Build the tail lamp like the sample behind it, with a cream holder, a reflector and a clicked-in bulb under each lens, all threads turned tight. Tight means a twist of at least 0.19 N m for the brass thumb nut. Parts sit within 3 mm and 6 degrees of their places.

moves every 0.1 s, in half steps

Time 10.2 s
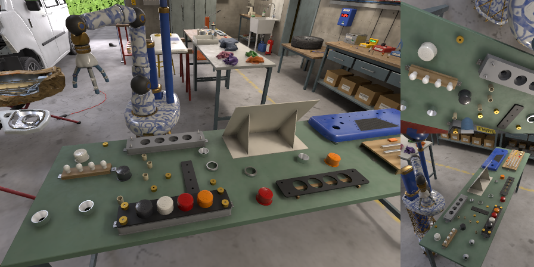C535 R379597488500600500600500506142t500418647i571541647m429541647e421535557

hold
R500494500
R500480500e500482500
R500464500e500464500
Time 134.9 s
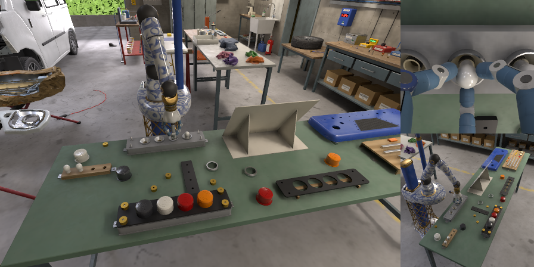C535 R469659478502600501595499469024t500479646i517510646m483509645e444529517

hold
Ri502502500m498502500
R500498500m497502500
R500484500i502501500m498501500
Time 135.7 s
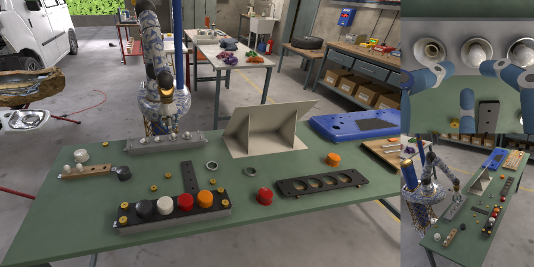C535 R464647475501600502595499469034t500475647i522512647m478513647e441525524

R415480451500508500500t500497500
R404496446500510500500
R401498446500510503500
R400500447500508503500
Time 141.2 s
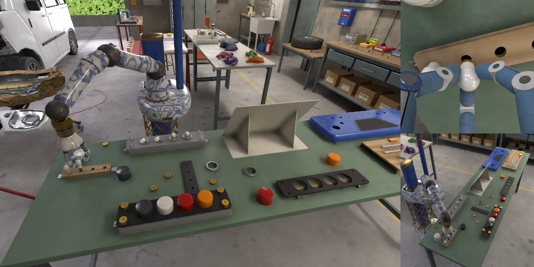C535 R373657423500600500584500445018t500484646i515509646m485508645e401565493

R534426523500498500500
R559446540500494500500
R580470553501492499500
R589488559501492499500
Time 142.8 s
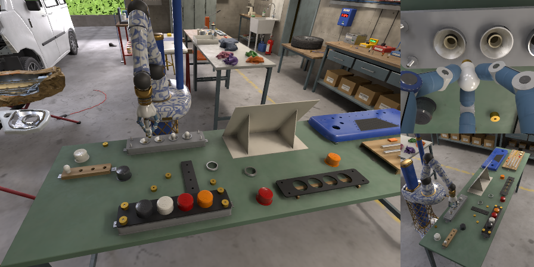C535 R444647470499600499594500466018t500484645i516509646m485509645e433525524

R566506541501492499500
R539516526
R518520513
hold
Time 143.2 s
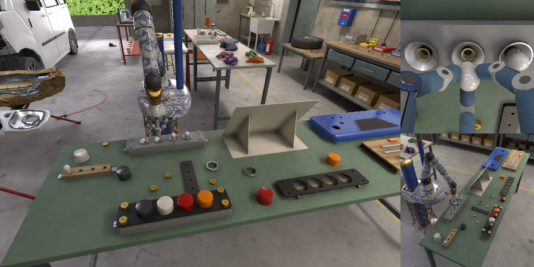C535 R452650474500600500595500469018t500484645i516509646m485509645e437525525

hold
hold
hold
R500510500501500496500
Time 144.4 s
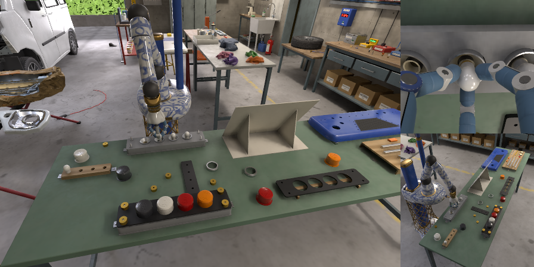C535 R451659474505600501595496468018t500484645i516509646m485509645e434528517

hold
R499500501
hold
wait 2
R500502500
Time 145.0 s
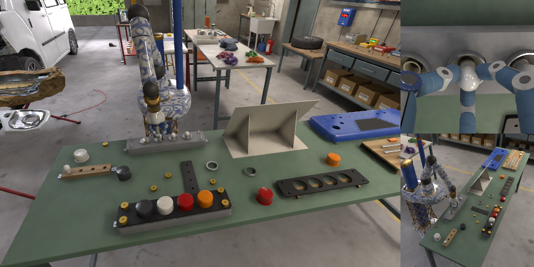C535 R451659475505600501595496468018t500484645i516509646m486509645e434529517

R500504500
R500506500
R500506500
R500508500
R500512500
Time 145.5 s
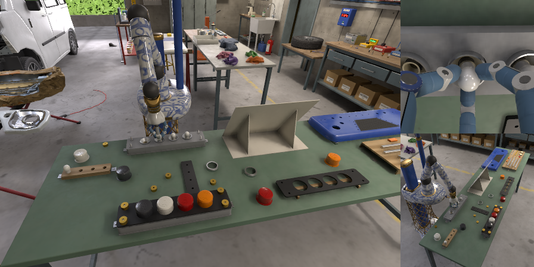C535 R451660475505600501595496468018t500484645i516509646m486509645e434529517

R500514500
R500514500
Ri476486484m523486484
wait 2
R500506500
R500500500
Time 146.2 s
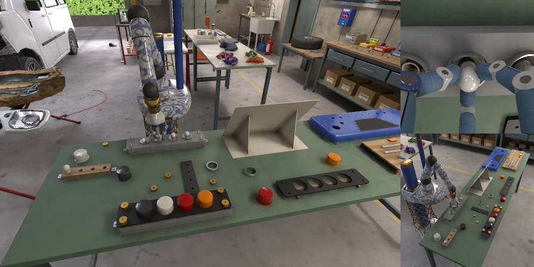C535 R451660474505600501595496469018t500484645i516509645m486509645e434529516

R500496500
R500490500
R500490500
hold
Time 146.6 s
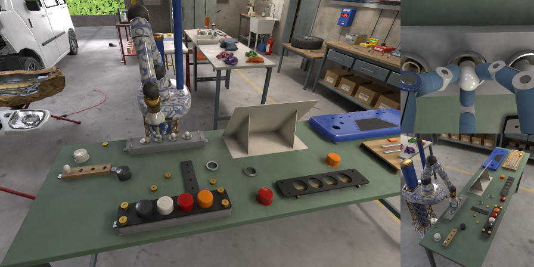C535 R451660474505600501595496468018t500484646i516509645m485508645e434529517

hold
R500494500t500510495i487493493m513493493
R500496500t500501500i499500500m501500500
Rt500499500i501500500m499500500
Rt500499500i501501500m499501500
Rt500498499i501501499m499501499
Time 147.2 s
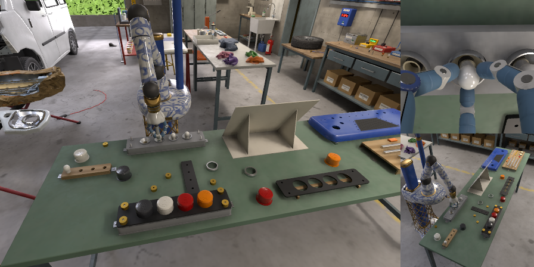C535 R451659474505600501595496468023t500481646i518510646m483510646e434529517

Rt500498499i502501499m498501499
hold
Rt500498500i501501500m498501500
R500498500t500498501i501501501m498501501
R500484500t500497501m498501501
R497466500m498501501
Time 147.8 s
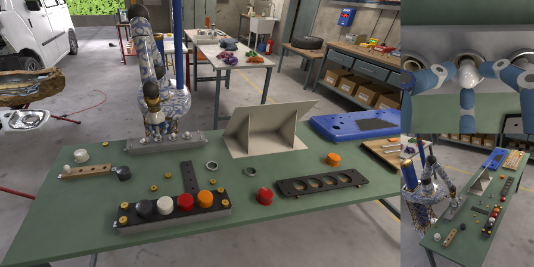C535 R451658474505600501595496468029t500478646i520512646m481511646e434528518

R486444494
R473434484t500497500i503502500m496502500
R445450467t500496500m496502500
R421476454501500501500
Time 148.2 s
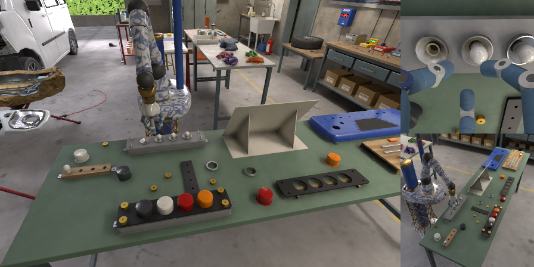C535 R445646471505600501595496468035t500474646i522513646m478513646e432525526

R408494447500500503500
R407500446
R408500447
R408500447500500503500
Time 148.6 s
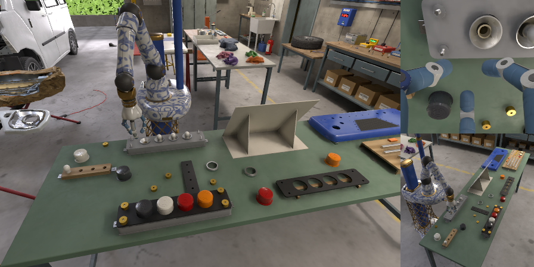C535 R426645460504600501595496468038t500472646i523514646m476514646e424528520

R407500446
R408500447499500504500
R407500448
R408500447
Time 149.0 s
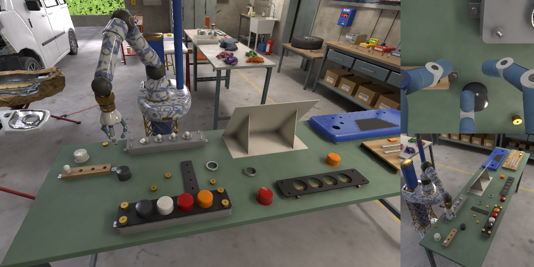C535 R406646448503600501595498469038t500472646i523514646m476514646e416535513

R408500447
R408500447499500504500
R408500447
R408500447
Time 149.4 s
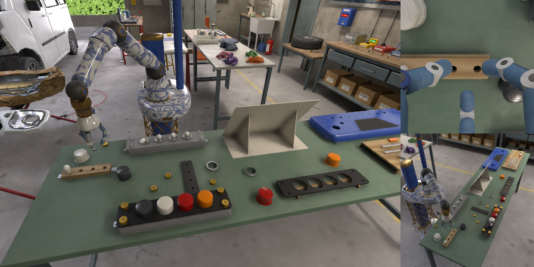C535 R386645437502600501595499469038t500472646i523514646m476514646e407545505

R410500446
R410498446
R416500448499500504500
R423502453
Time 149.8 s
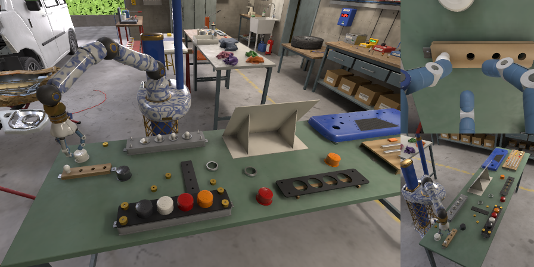C535 R367645426501600501595499469038t500472646i523514646m476514646e399561497

R448512467
R470520481
R489514491
hold
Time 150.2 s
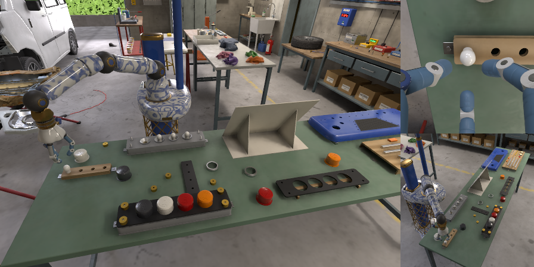C535 R359649421500600501595500468038t500472646i523514646m476514646e396572492

hold
hold
hold
R501512499
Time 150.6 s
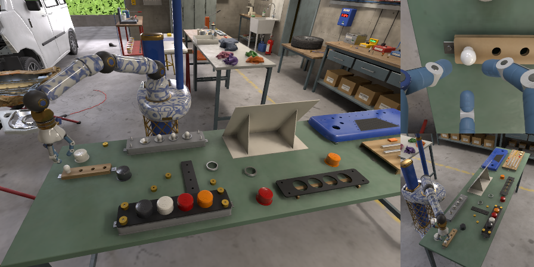C535 R359649421500600500595500468038t500472646i523514646m476514646e396572492

R503526497
R503540497
R503546497
R503544497
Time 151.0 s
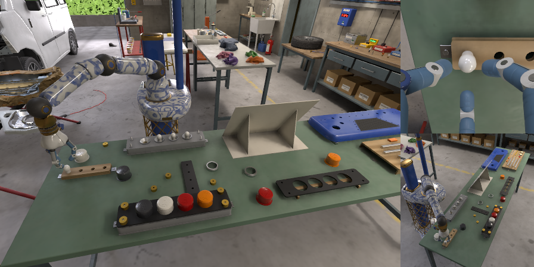C535 R360656421500600500595500468038t500472646i523514646m476514646e396575491

R501538499
R500532500
R500526500
R500516500
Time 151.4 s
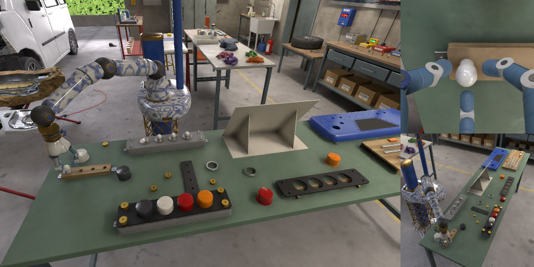C535 R360663420500600500595500468038t500472646i523514646m476514646e395579490

hold
hold
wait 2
Rt500502500i499499500m502499500
Rt500505500i497498500m504498500
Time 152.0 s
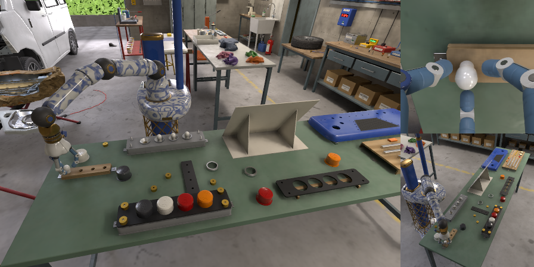C535 R360664420500600500595500468037t500474646i523513646m477513646e395579490

hold
Rt500504500i497498500m504498500
Rt500504500i496498500m504498500
Rt500504500
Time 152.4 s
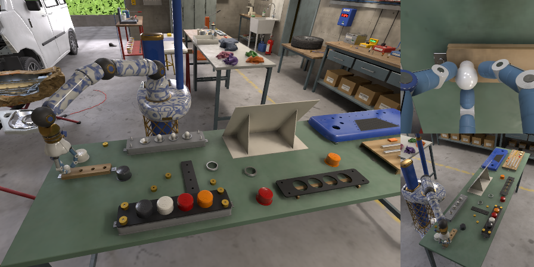C535 R360664420500600500595500468026t500479646i519511646m482511646e395579490

Rt500504500i496498500m504498500
Rt500504500i496498500m504498500
Rt500499500i499499500m504498500
Rt500504498i495497498m504497498
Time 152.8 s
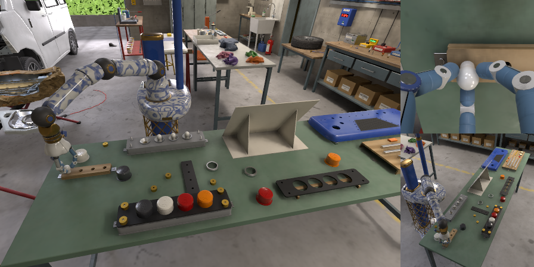C535 R360664420500600500595500468022t500481647i517510647m484509647e395579490

Rt500512494i485491492m514492492
Rt500519490i477487486m521488486
Rt500515493i482490489m517490490
hold
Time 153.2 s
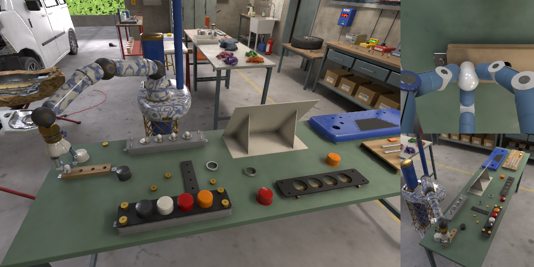C535 R360664420500600500595500468018t500483646i516509646m485508646e395579490

hold
R500484500
R500466500
R507442504
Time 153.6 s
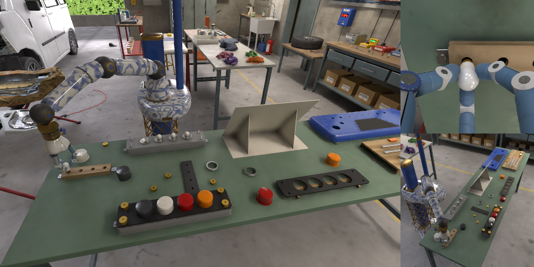C535 R360659421500600500595500468018t500483646i516509646m485508646e395577491

R517428511
R541434530
R563454544t500515493i482488489m517490490
R579474554t500517491i479487486m520489487
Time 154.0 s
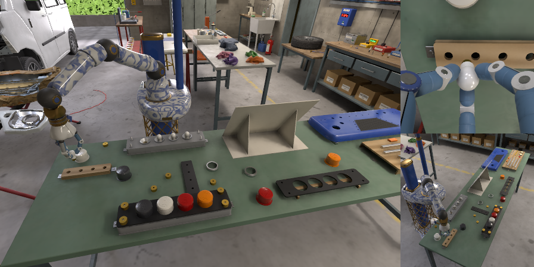C535 R370647427499600500595500468018t500483646i516509646m485508645e400560497

R584490557t500519490i477486484m522488485
R584500560t500520489i476485483m523487484
R584502560m523487485
R587500560
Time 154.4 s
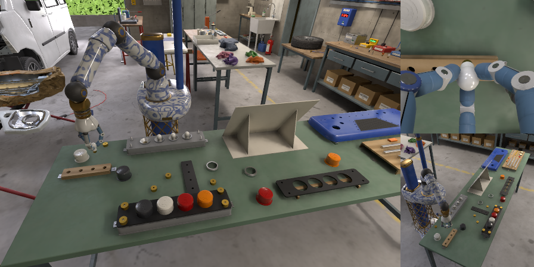C535 R388647440499600500595501469018t500483646i516509646m486508645e408544506

R586498559
R586500559500500497500
R587500557
R586500559
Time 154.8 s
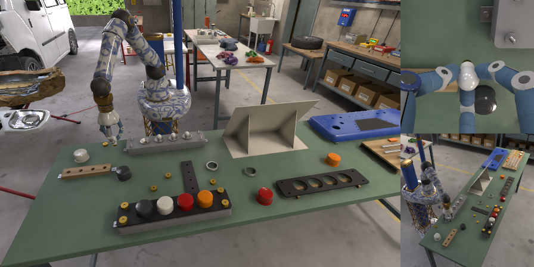C535 R407647452500600499595500469018t500483646i516509646m486508645e417534514

R586500559
R586500559
R584498557
R580500553
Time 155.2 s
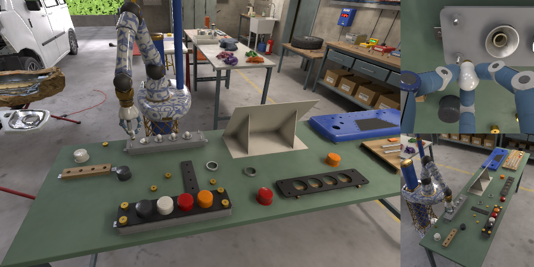C535 R425647465499600499595500468018t500483646i516509646m486508645e426527522

R573502549
R549512533
R527520519
R510516507
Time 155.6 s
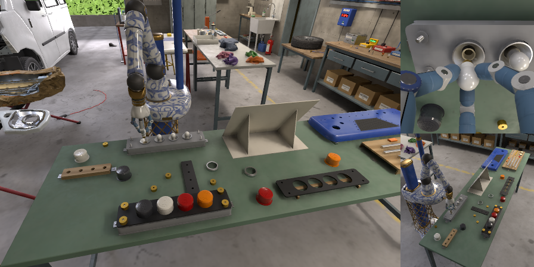C535 R434650471500600500595500469018t500483646i516509646m486508645e431525524

hold
hold
hold
hold
hold
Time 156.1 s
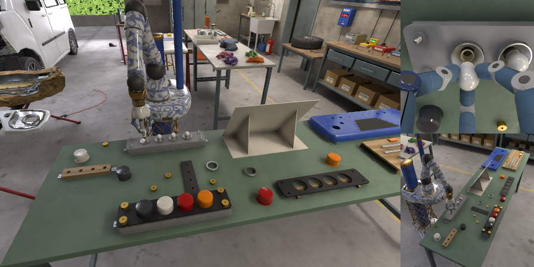C535 R434650471500600500595500469018t500483646i516509646m486508645e430525524

R500512500
R500524500
R500528500
R500526500
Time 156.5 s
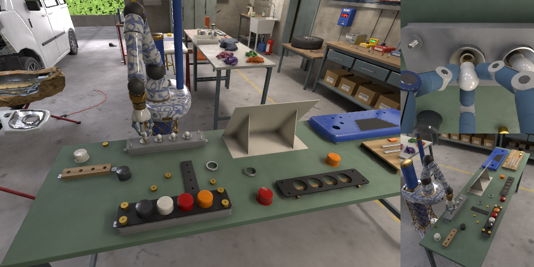C535 R434655471500600500595500468018t500483646i516509646m486508645e430527521

R500520500
R500516500
R500514500i475485483m522488486
R500514500
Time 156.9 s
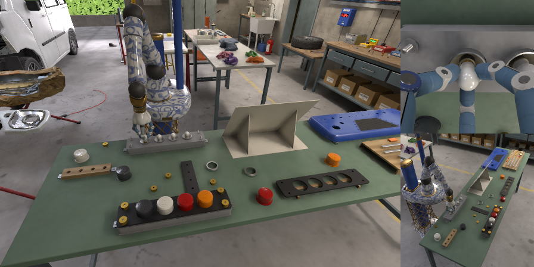C535 R434658471500600500595500469018t500483646i516509646m486508645e430529518

hold
hold
hold
R500500500
hold
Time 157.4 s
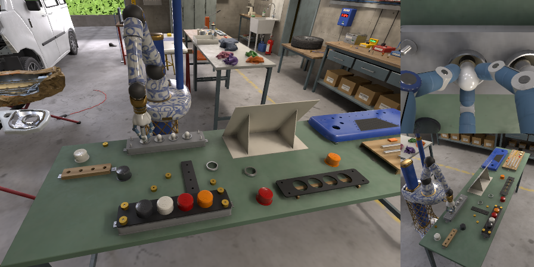C535 R434659471500600500595500469018t500483646i516509646m486508645e430529517

R500502500
R500504500
R500506500
R500508500
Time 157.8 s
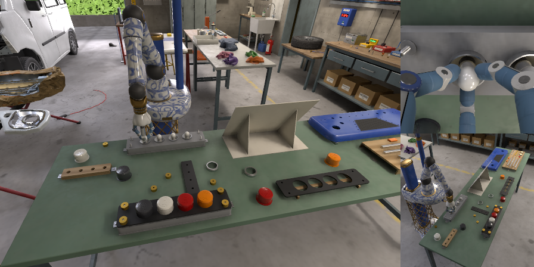C535 R434660471500600500595500468018t500483645i516509646m486508645e429529516

R500510500
R500510500
R500514500
R500516500
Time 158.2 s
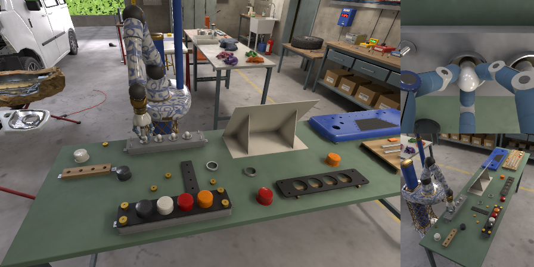C535 R434660471500600500595500468018t500483645i515509645m486508645e429530516

Ri476486484m523487485
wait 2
R500506500
R500500500
R500496500
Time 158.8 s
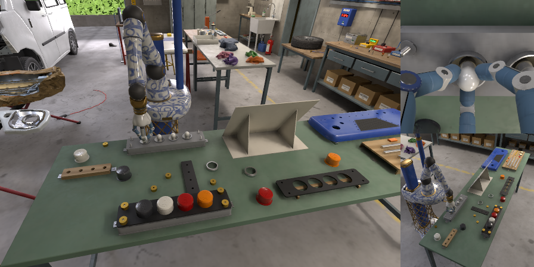C535 R434660471500600500595500468018t500484645i515509645m486508645e429530516

R501490501
hold
hold
R500494500t500515493i481489489m518489489
R500496500t500505498i493496497m507496497
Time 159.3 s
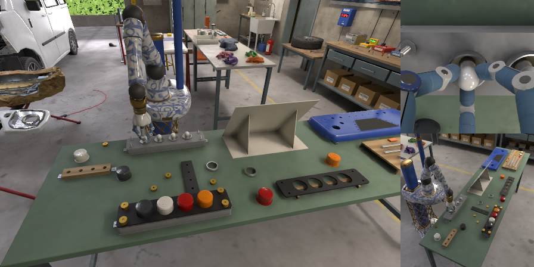C535 R434660471500600500595500469018t500483646i516509646m485508646e429530516

Rt500499500i501500500m499500500
Ri501501500m499501500
Rt500499499i501501499m499501499
Rt500498499i501501499m499501499
Rt500498500i502501500m498501500
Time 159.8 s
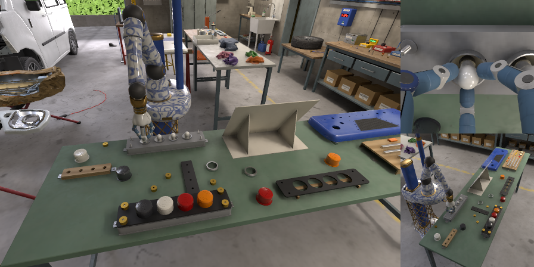C535 R434659471500600500595500469024t500480645i518511645m483510645e429529517

Rt500498500
R500498500t500498500m498501500
R499484499t500498501m498501501
R499470493t500496501i503502501m496502501
R493456473t500491501i508505501m491505501
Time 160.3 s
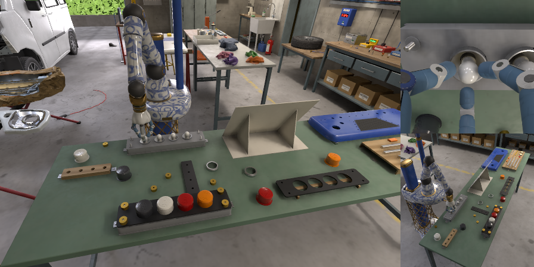C535 R434656470500600500595500469030t500477646i520512646m480511646e430528519

R486452446t500486500i513507500m487507500
R479468422t500483500i515508500m485509500
R472488406t500487500i512507500m488507500
R471498399e474542442
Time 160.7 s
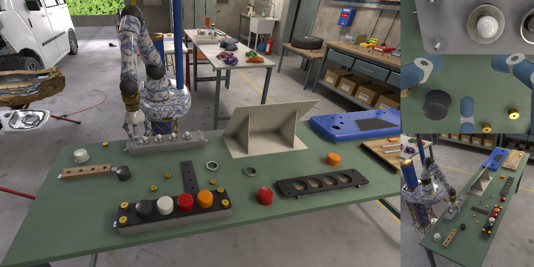C535 R430649455500600500595500469065t500459647i535520647m465520647e427531514

R472500398
R471500399
R472502401
R474502405
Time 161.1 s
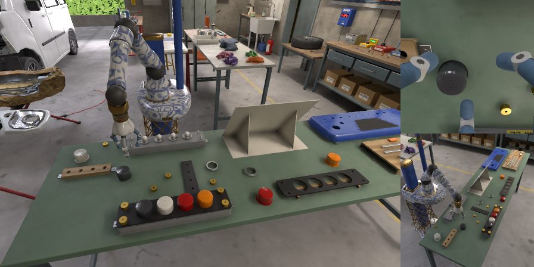C535 R424649434501600501595500469071t500456647i538522647m462522647e422542502

R477502414
R485512439
R492520466
R497516489
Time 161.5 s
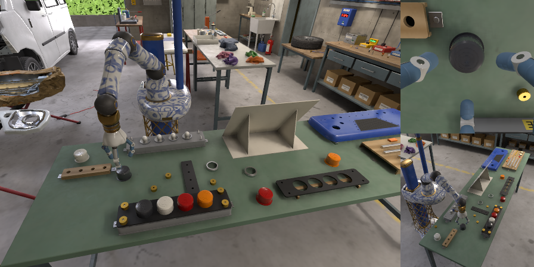C535 R420651420501600501595500469071t500456647i538522647m462522647e421552493

R499506499499500501500
hold
hold
R501512499
